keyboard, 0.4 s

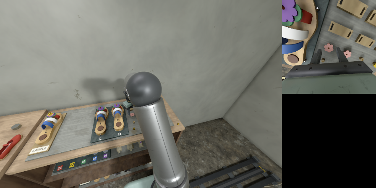R -72 567 514, 0 100 0, 75 0 66, 50. Base. Camera 624, 0 60 80, 100 0 0

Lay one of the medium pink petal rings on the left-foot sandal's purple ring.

> a1 f19
